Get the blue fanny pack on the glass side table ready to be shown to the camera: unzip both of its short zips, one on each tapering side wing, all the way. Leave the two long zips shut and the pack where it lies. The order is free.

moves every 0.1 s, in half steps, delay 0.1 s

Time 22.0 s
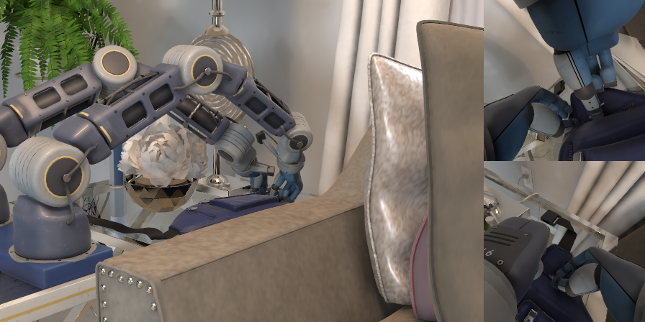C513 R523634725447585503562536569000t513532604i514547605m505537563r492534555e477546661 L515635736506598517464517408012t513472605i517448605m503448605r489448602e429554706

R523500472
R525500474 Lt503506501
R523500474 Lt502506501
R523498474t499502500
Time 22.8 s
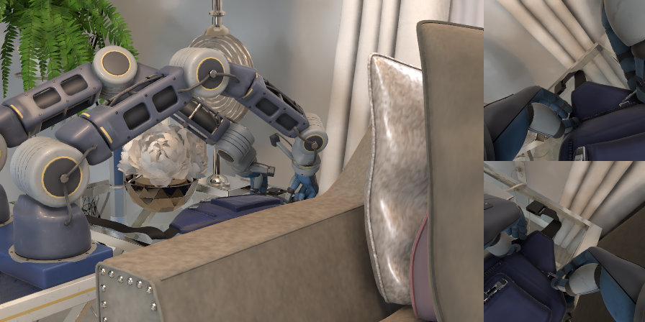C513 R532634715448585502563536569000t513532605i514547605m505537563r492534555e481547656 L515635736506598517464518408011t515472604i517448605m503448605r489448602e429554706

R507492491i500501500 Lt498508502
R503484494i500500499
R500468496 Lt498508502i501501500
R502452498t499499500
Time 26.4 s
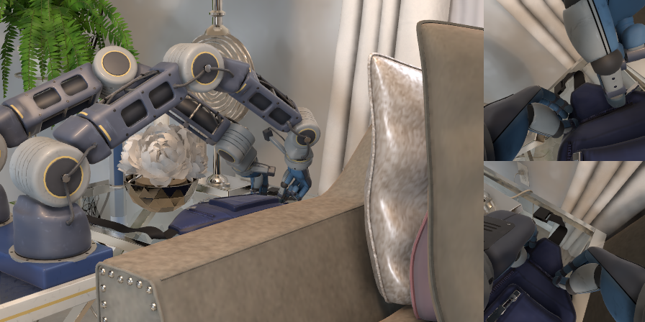C513 R528632720448586502563536569000t512535604i514544606m505537558r492535551e478545659 L515635736506598517464518408011t513472604i518448605m503448605r489448602e430554706

R511506487 L494518499i500499501
R512504485t500513496i502488496
R512502485t501521491i503481491m500500498r500500499 Lt496514501
R512500485t502522490i504479489r500500498
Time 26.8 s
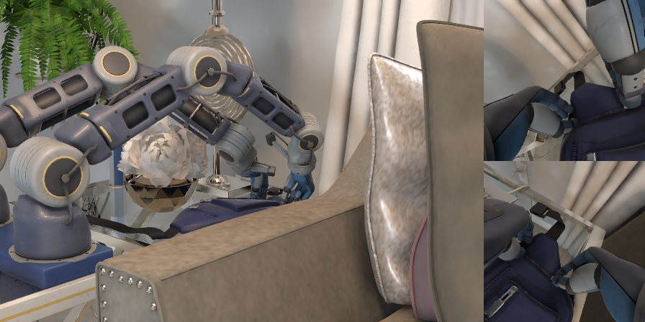C513 R530634718448585502563536569000t514535604i515544605m505537558r492535551e480546658 L515635736506598517464518408011t513472604i518449605m503448605r489448602e430554706

R509494487i503479489m500500497
R507486491t502522490r500501498
R505468492m500500498r500501498
R505452492i504479490m500501498
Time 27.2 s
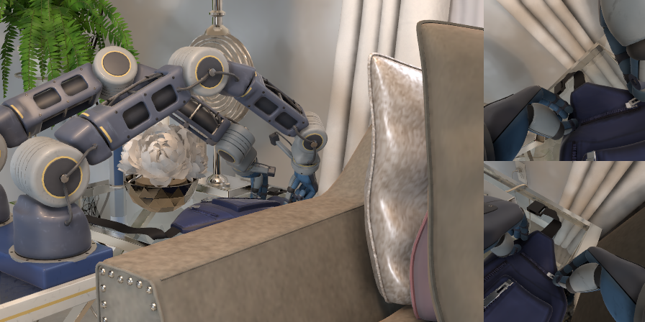C513 R532633716448585502563536569000t513536604i514543605m505537555r492535549e481546657 L515635736506598517464518408011t513472603i518449605m503448605r489448602e430554706

R507442491t503519493i504481492
R509442489t503516494i503483493r500501499 Li500498500
R507452491t503511496i502487495
R505466492t503506498i501494498m500500501r500500501 Lt496513503
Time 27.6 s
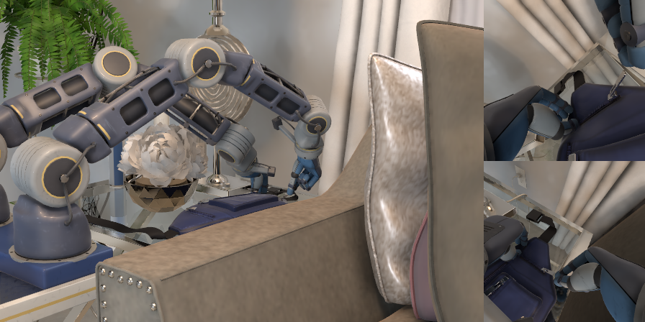C513 R533622714448586502563536569000t510537604i514542605m505538553r492536547e479542654 L515635736506598517464518408012t513473603i518449605m503448605r489448602e430554706

R503482494t503507498i501493498m500499503r500499503
Rt504511496i502490496m500499504r500498503
R500496500t503512496i502489496r500499502
Rt502502499i500499500m500500502r500499502
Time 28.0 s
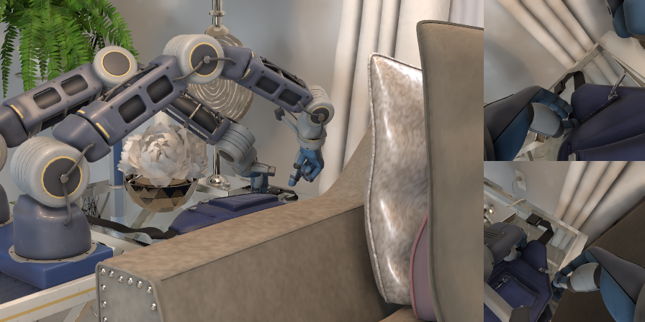C513 R534618713448585502563536569000t511535605i514542605m505537555r492535549e479540653 L515635736506598517464518408012t512472605i518448605m503448605r489448602e430554706

Ri499501500m500500503r500499503
Rt502502499i500501500m500500504r500499504
Rt502505498i501497499
Ri501498499r500500501
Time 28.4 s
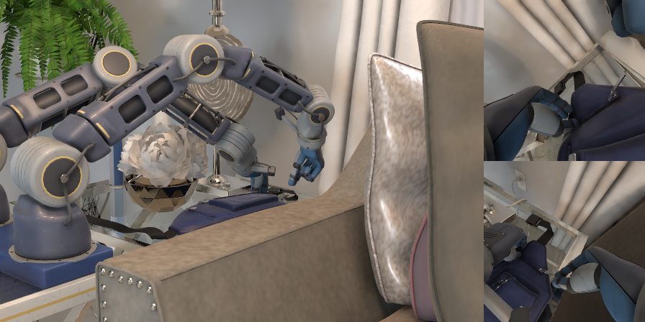C513 R534618713448586502563536569000t511534605i514542605m505537559r492534552e479540653 L515635736506598517464518408012t512472605i518448605m503448605r489448602e430554706

Rt501504499i500499500
Rr500500501 Lt497514501
Rr500500501 Li500499501
Rt502507498i501496499m500500499r500500499
R499490490502498498500t502506498m500500498 L494506499t497517501i500497501m500498500r500497500
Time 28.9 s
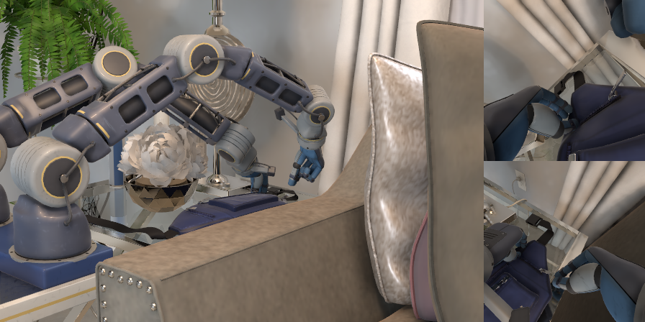C513 R534618713448586502563536569000t511534605i514543605m505537561r492534554e479540653 L515635736506598517464518408012t513472604i518448605m503448605r489448602e430554706

R502476476508494497500r500500498 L494482499i500496500
R506460458517492494500m500500498r500501498 L497450494t497516501i500495500m500498500
R507448444523490492500t501505498i500496498 L501420486500502500500i500497500e483460492
R508442437525488492500m500500499 L505410474500504500500t500502500i500501500e481456490
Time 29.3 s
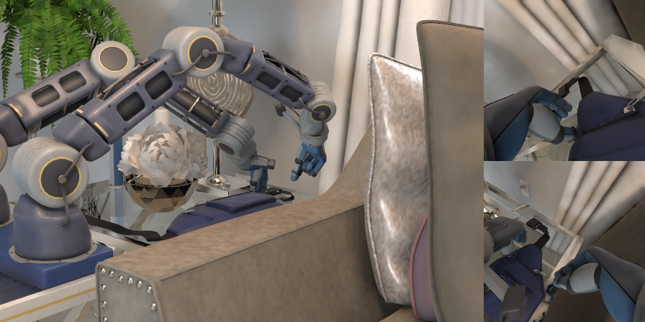C513 R535614708450587506561531573000t511535604i515543606m505537559r492534552e479536648 L514631736505598517464517408028t510486605i518445606m503446605r489445602e428551706

R508442435525488492500m500500499r500500499 L506414462500504500500t502491500e485458485
R506442436525488490500i501497499 L509418451500506498500t503488500
R504446438525488490500t501504499 L510424439500508498500t503488499
R498454441525488492500 L509428433498508498500t502492499i500502500r500503500
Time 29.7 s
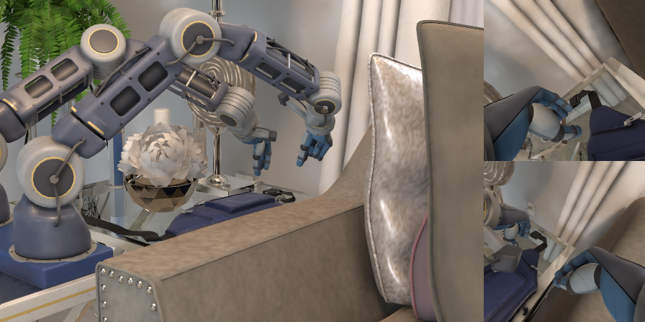C513 R538600694456588519555510583000t511536604i515544605m505537557r492535551e478527633 L516611727507598516461518410022t511481605i517446606m503446605r489445602e425541702

R487466448523490494500 L509432431498508500500t502483495i500511497m500505498
R472482455519490494500 L500442434498510500500t500496500i500502500m500502500
R458498462517492494500 L488458437498514498500t502481493i500511496m500506498
R445512470515492495500 L469476443498516496500t500505502i500497501m500499501e464462496
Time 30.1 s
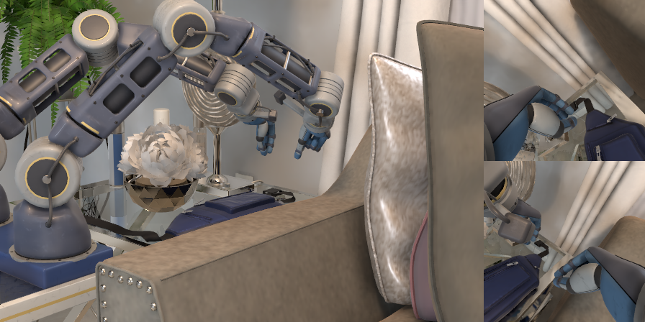C513 R534595684458586529549494587000t511536604i516544606m505537557r492535551e476522621 L517598713508599514454517413006t513469603i518452605m503449605r489448602e423533696

R434524477512494497500 L453496449498518496500i500497501
R428530479512494497500e478480480 L436514456496522496500t499509503
R424534480510494497500e480484482 L424528458496526496500
R423536482510494497500 L416536460496526496500i500499500
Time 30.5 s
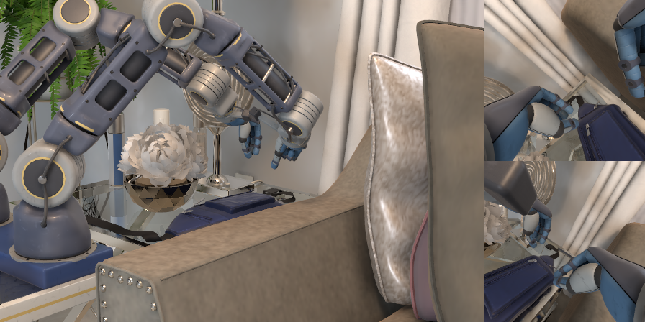C513 R520600679459584536545484588000t511536604i516544606m505537557r492535551e471517614 L507599702514598511442517420011t513472604i518449605m503448605r489448602e414524695

R424536480511494495500 L416540460496526496500
R424534480511494495500 L415540462496526498500
R423534482510494497500 L415540462496526498500e453480509
R423536482510494497500 L417540462496526496500
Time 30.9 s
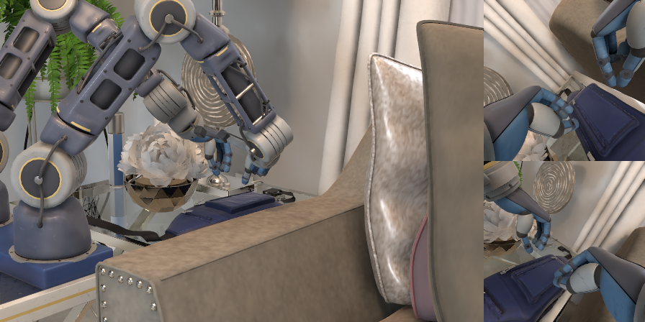C513 R504608675460582540541476588000t511536604i516544606m505537557r492535551e469515610 L489607693518598506428518432012t513473604i518449605m503448605r489448602e401516695

R423536482510494497500 L417542462496524496500
R433530483510496497500 L431538467496520498500
R449522487508496497500 L452534475498512498500
R469514491 L473524485
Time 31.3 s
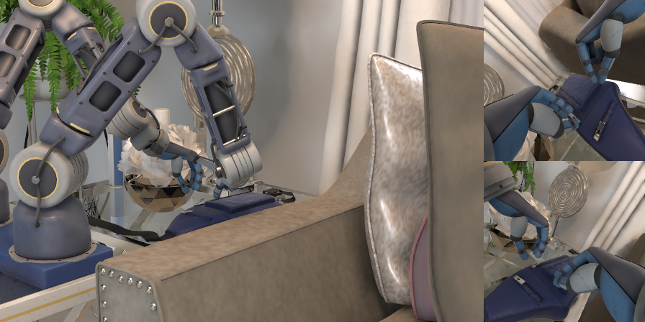C513 R489615672460580545537469587000t511536604i516544606m505537557r492535551e469516606 L474616686521598501419518444012t513473604i518449605m503448605r489448602e394515699

hold
hold
hold
R498498500 L498498500
R498500500i500497499 L496502500
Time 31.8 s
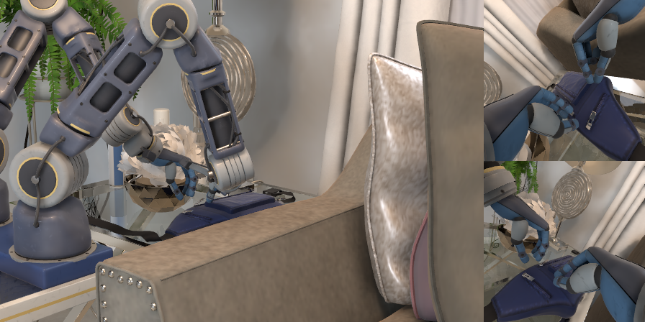C513 R487616671460580546536468588000t511536604i516544606m505537557r492535551e470516605 L472618685522598501419519445012t513473604i518449605m503448605r489448602e394517701

R494502499t501503499 L481522492
R490506501 L469544487
R486510501t501503498 L475554489
R486514501 L490556495
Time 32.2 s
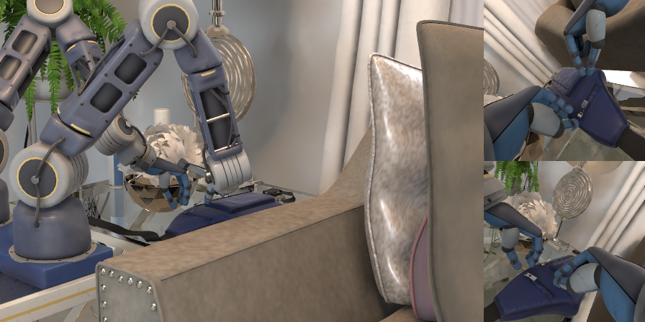C513 R485617671460580546536468588000t511535604i516544606m505537557r492535551e471517605 L468624683522598501419518445012t513473604i518449605m503448605r489448602e396520705

R484516500 L498548498
R482516502t501503499 L498538500
R482514502502500500500 L498528500
R484514502 L498524500t500501500
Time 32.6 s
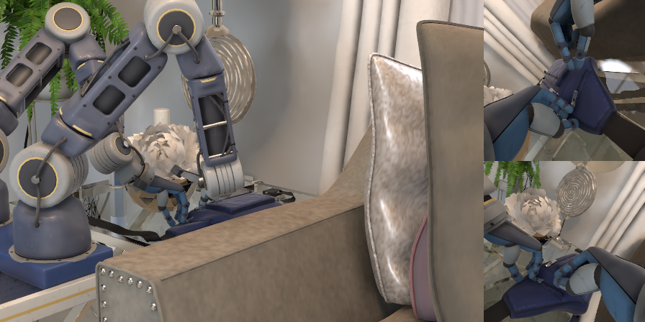C513 R482621672460580546536468588000t511535603i516544606m505537557r492535551e473518605 L467634683522598501419519445011t513472604i518449605m503448605r489448602e404530712

R488510501 L498520500
R490506501 L498516500t500503501
L498514500t500505501m500501500
R498500500 L498514500498500500500t499506502
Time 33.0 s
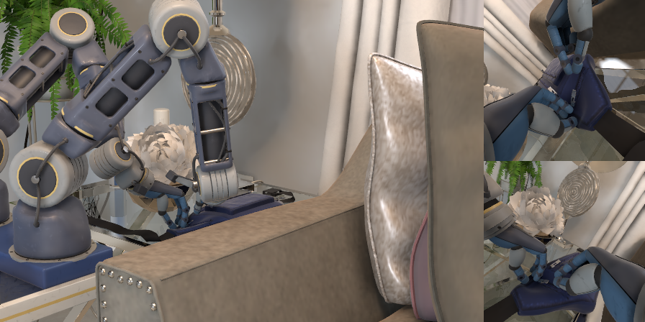C513 R480623672460579546536467587000t511535603i516543606m505537557r492535551e475520605 L467636683522597501419519445009t513469603i518449605m503448605r489448602e406533713

Lt499507502
Lt499508503
Lt499509503m500502501
R491504507494504503500 Lt499510503
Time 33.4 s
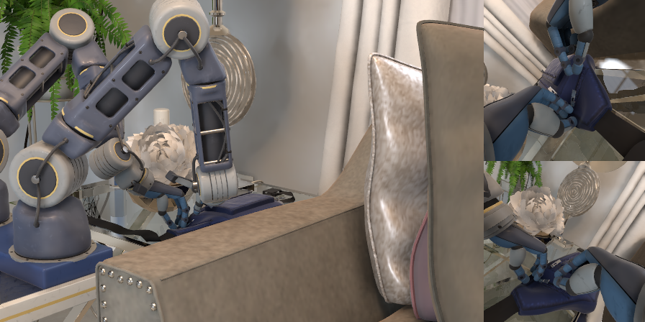C513 R480623672460579546536467587000t511535603i516543606m505537557r492535551e475521605 L468636683523597500419519445008t513469603i518449605m503448605r489448602e405534714

R478514518485512509500 L498514502t499511503
R469522527477516512500 Lt499512503
R467526531475518514500
R475524526481514510500 Lt499513503m500501500
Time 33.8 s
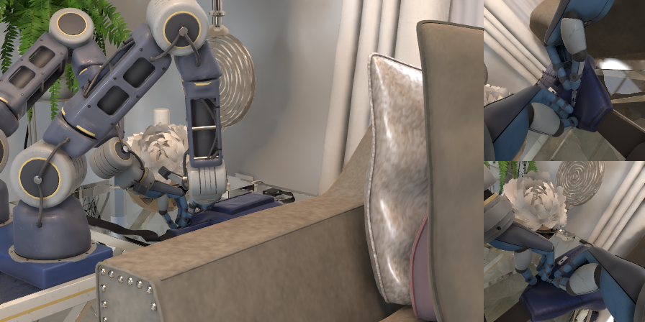C513 R475627676458582540545481587000t511535603i516543606m505537557r492535551e474519609 L468636683523597500419519445008t513469604i518449605m503449606r489448602e405533714

R490522515489506505500 Lt499513502
R503520506 Lt499514502m500501499
R508514503
R508510501 Lt499515502
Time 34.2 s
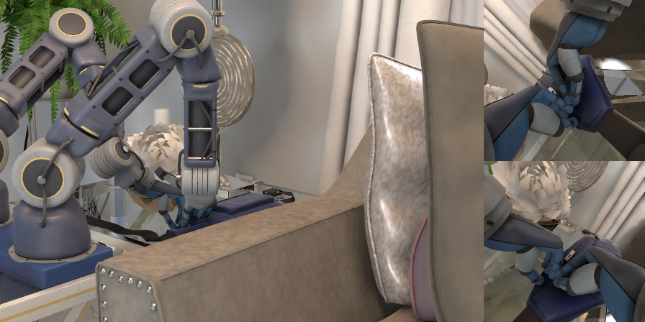C513 R474632679457583536550489586000t511535603i516543606m505537557r492535551e476521615 L468635683523597500419519445009t513470604i518449605m503449605r489448602e405533714

R506506499t502514497i502488495 Lt499515502
R506504497500500498500t503522492i503480490m500500499r500500499 Lt499516502m500499500
R509502495498500496500t503524491i502478489m500500498r500501498
R511500491496500496500i499483490m500500497 Lt498517503m500499501
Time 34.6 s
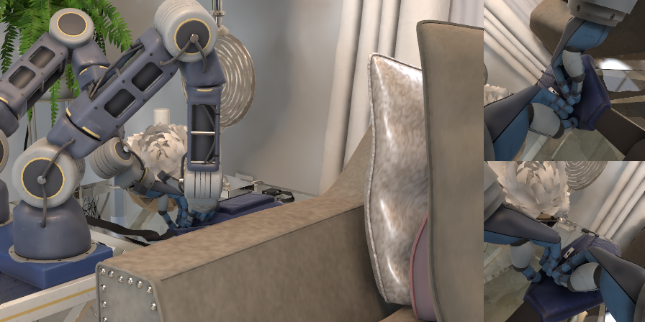C513 R475634679458583536550488586000t510542602i517537603m505537557r492535550e478523615 L468636683523597500419519445009t513471603i518449605m503449604r489448602e405534714

R513498489497500494500i502485492r500501498 Lt500500501i500505499m500501500r500506500
R513498489t507516493m500500498r500501498 Lt502484494i499512495m500505498
R507498495498500498500m500500498 Lt504473486i499518492m500509496
R502498498t507517493 Lt503478489i499514494
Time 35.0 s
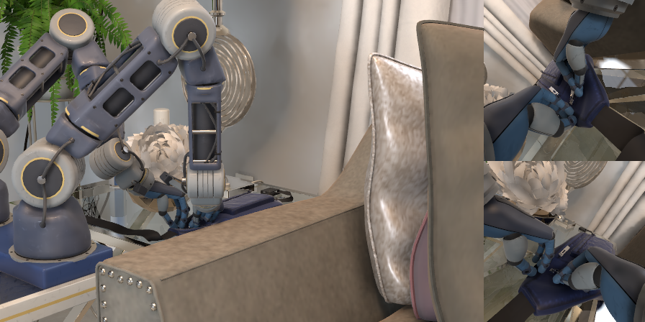C513 R478634677460585534549488586000t508544602i516533602m505538556r492536548e477522615 L468636683523597500419519445000t514464601i517456603m504449604r489453602e405534714

Ri503488493m500500498 Lt502488495i500508497m500506499r500501500
Lt500514505i501492502m500496503r500493500
Rt507514495i502490495 Li501492502m500494504r500492500
Rt506510497i501494497m500499499 Li501491502m500493504r500491500
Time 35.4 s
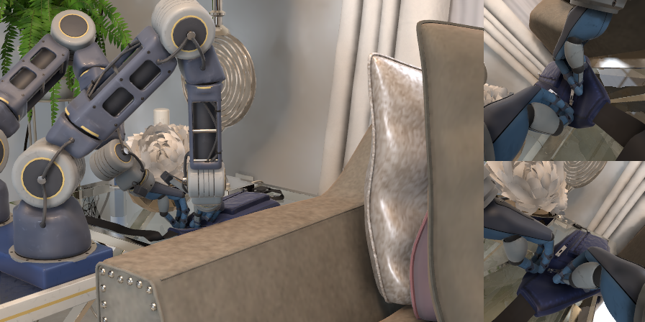C513 R478634677460585534549489586000t507544602i516533602m505540555r492536547e476522615 L468637683523597501419520445000t513462601i517452604m504452603r490452602e406535714

Rt506504499i500499499m500498500r500499502 Lt500513504i500496501m500493504r500497500
Rm500497501r500499503 Lt500514504i500499500m500492504r500501500
Ri500498499r500499503 Lt500516505i500501500m500491505
Rm500497501r500499502 Lt500518505i500502500
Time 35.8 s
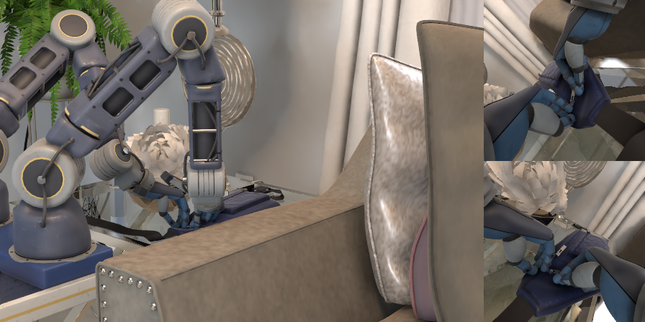C513 R478634677460585534549489586000t507543603i516534602m505539556r492535549e476522614 L468636683523597501419520445002t513464601i518447606m504452604r490447602e406534714

Rm500498501r500499502 Lt500520505m499490505
Lt500521504
Rm500499501 Lt500523504m499489504
Lt500524504m499489504
Lt500525504m499488504
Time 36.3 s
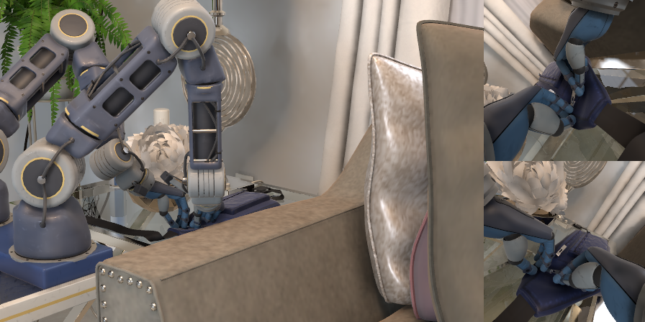C513 R478634677460585534549489586000t507543603i516534602m505538557r492534552e477522615 L468636683523597501419520445004t513465602i518448606m504450605r490448602e406534714

Lt500527504
Lt500528504
Lt500529504m499490503
Lt499530503
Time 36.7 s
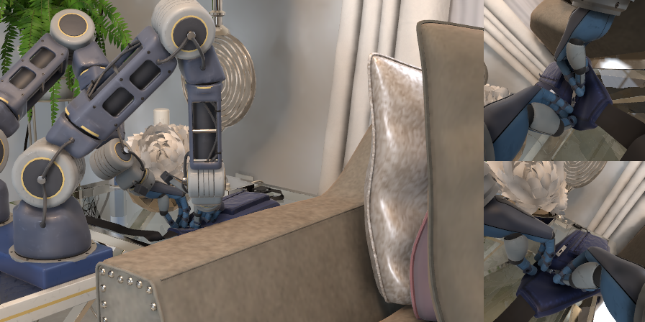C513 R478634677460585534549489586000t507543603i516534602m505538557r492534552e477522615 L468636683523597501419520445008t514467603i518448606m503446606r490448602e405534714

Lt499530503
Lt498530502m500497501
Lt498531502m500498501
Lt498531501m500499500
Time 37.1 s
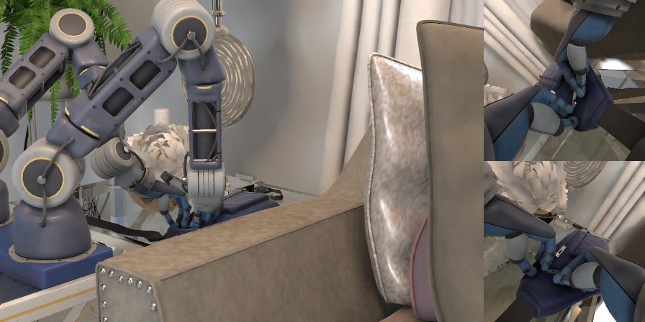C513 R478634677460585534549489586000t507543603i516534602m505538557r492534552e477522615 L468636683523597501419520445011t514469604i518448606m503443607r490448602e405534714

Lt498532501m500499500
Lt497532501m500500499
hold
Lt496531501m501500500
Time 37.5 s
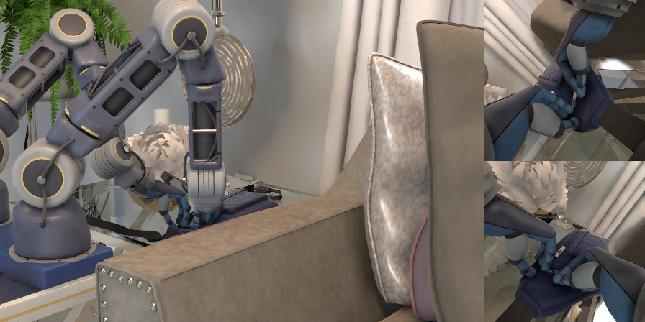C513 R478634677460585534549489586000t507542603i516534602m505538557r492534552e477522615 L468636683523597501419520445012t514472604i518448606m503445606r490449602e405534714

Lt496531501m500500501
hold
R500492498t506504499i500501500m500499502 Lm500500501r500498501
R500484496t506495501i499508502m500499503r500500502 Lt495530501
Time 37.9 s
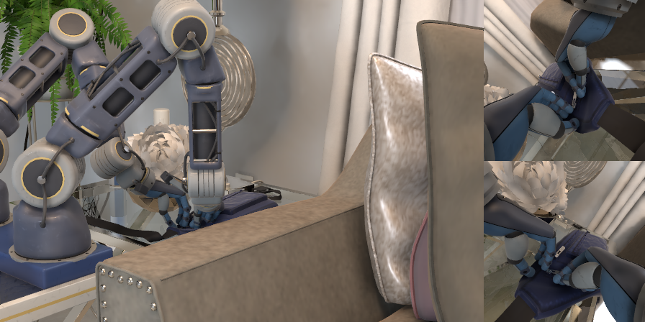C513 R478634677460585534549489586000t507542603i516534602m505538557r492534552e477522615 L468635683523597500419520445013t514473604i518448606m503447606r490449602e405534714

R503474494t506487502i498516504m500500503r500500503 L492518497t495529501
R505468490t506484502i497518504r500500504e475478484 Lm500500499
R507470491m500500502 L492520497t495527501
R507476491m500499503
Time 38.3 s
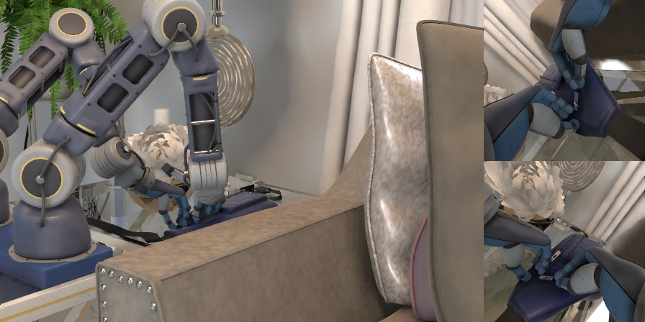C513 R479628676461585534549489586000t509534604i514544604m505538560r492534555e473518613 L468635683523597500419519445013t514474604i518448606m504448605r490448602e405533714

R505484494m500500501 Lt495526501
Rm500499501 Lt495525501
Ri500501500
Lt494524501
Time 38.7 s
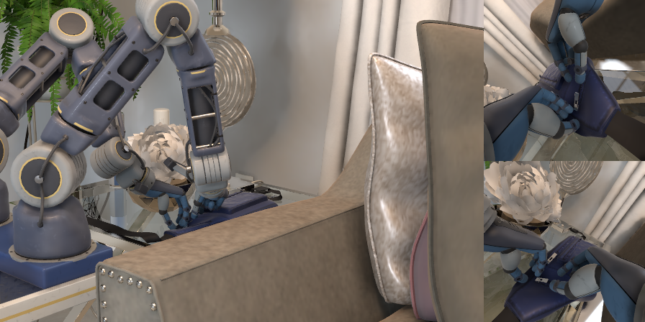C513 R480626675460585534549489586004t513527605i513551605m505537562r492534556e470516611 L468635683523597500419519445013t513474604i518448606m504448605r490448602e405533714

Rt500502500i500499500 Lt494523501r499498500
R494500499502498498500t500506500i501495500 Lm499500501
R490502503506496497500
R483506504511494495500t500505500i501495500 Lt494522502
R477510506515492493500t500505500i500495500 Lm500501500
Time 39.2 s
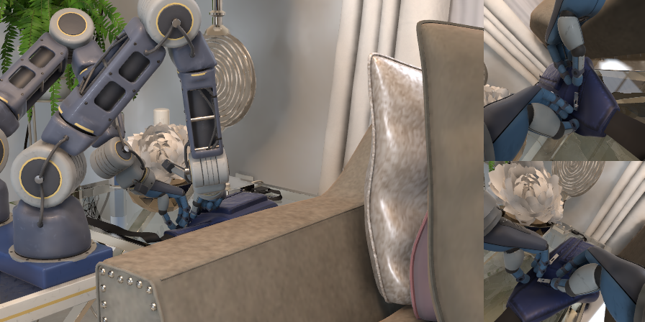C513 R479626676461585536547485587000t513531605i514547606m505536562r492534556e471516611 L468635683523597500419519445013t513473604i518448606m503448606r489448602e405534714

R475512508515492493500t500505500i500495500 Lt494521502
R475512508515492493500t500509497i501491497r500500499
R479508506515492495500t503529485i506472484m500500498r500500498 Lm501501500r501499501
R483506504510494497500t505534480i508467479m500500497r500500497 Lt494521501
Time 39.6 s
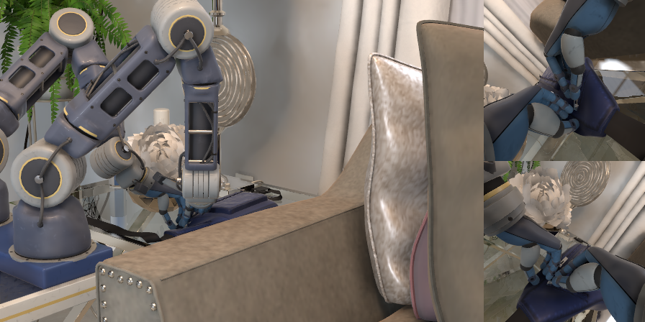C513 R474629677463583542541474587000t513535605i514543605m505536562r492534556e476521611 L468635683523597500419519445012t513473604i518448606m503448606r489447602e405533714

R490504503506496497500t503525487i505475486
Rt504516493i503484493m500500497r500500498 Lt494520501
Rt505499501i500504502r500500498 Lm500501499
Rt504494504i499510504m500500498r500500498
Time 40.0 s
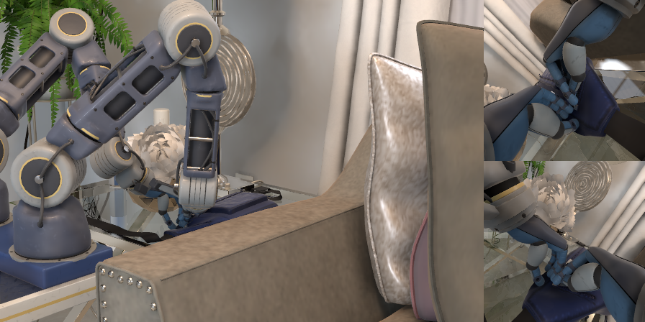C513 R472630678463581545538470587000t508545600i516531601m505537559r492534553e479524611 L468635683523597500419519445012t513473604i518448606m504448606r490447603e405534714

Ri500508502m500500497r500500498 Lt494519502r500501500
Rr500500498
Rt504497502r500501499
R502496496t504496501i501506502m500499499 Lm500499500
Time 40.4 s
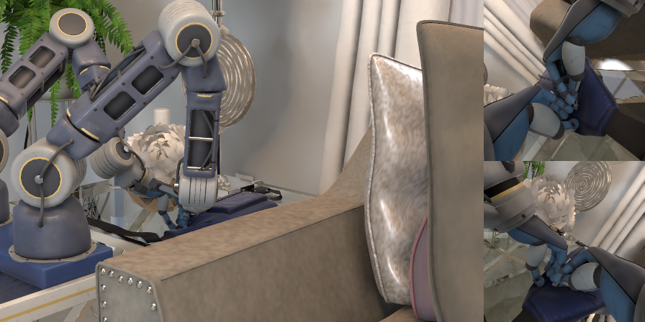C513 R472630678463581545538470587000t507542602i516535601m505538557r492534551e479524611 L468636683523597500419519445011t513473604i518448606m504449605r490448602e405534714

R507492493t503491502i500509503m500500501r500500502
R507492491t503486503i500514504m500500502r500499504 Lt494518502
Rt503485503i500515504m500498504r500499505
R500498498i500512502m500499504 Lm500499501
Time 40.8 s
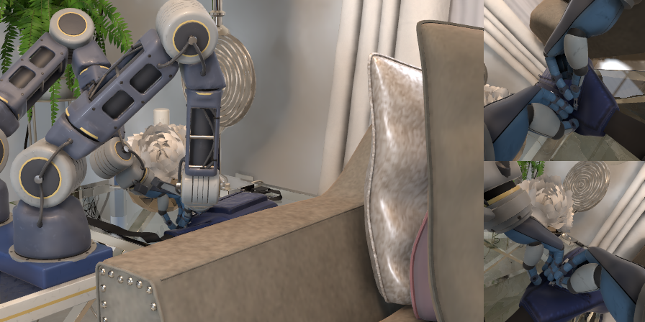C513 R474629677463581545538470587000t508535604i516544604m505538558r492534553e478523610 L468636683523597500419519445011t513473604i518448606m504449605r490448602e405534714

Ri500505501m500499504 Lr499500500
Rt501507498i499498499m500500502
Rt504527489i502479490m500500499r500500499 Lt493517503
Rt501503500i498499500m500501500r500500501 Lm499499501
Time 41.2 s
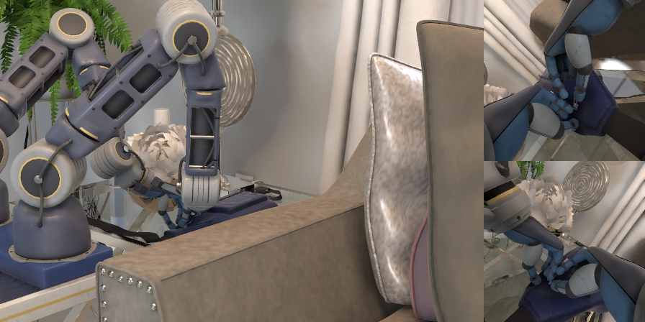C513 R474629677463581545538470587000t511531604i516550605m505536562r492534555e478523610 L468636683523597500419519445011t513472603i518448606m504449605r489448602e405534714

Ri500503502
Rm500500501r500500501
Ri501500501 Lt494518501m500499500
Rt503521490i503482491m500500499r500500498 Lr501499499
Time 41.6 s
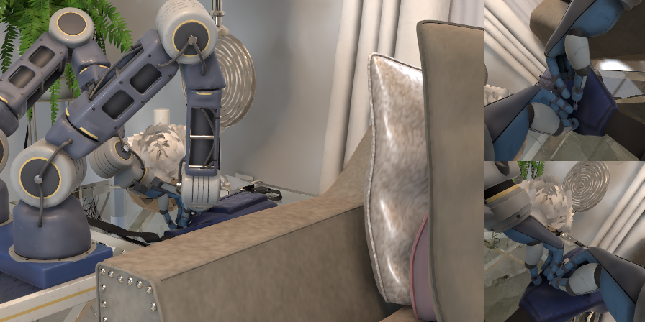C513 R474629677463581545538470587000t511532605i514549605m505537562r492534556e478523610 L468635683523597500419519445010t513471605i518448606m503448606r489448602e405533714

Rt501499500i500499500m501500500r500500499 Lt494519501
Rt502513495i502490496m500500499r500500499
Rt502505498i501497499m500500497r500500498
Rt501501500i500502500 Lm501499500
Rt501499500r500500498 Lr500500501
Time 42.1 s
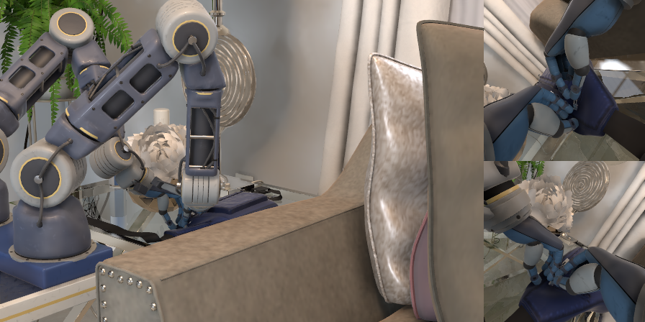C513 R474629677463581545538470587000t512536603i515544604m505537562r492534555e478523610 L468635683523597500419519445011t513472604i518448606m503448605r490448601e405533714

Rm500500497r500500498
Rt501507497i501493497m500500498
Rt503524487i504477487r500501498
Rt507538471i508464471m500500499
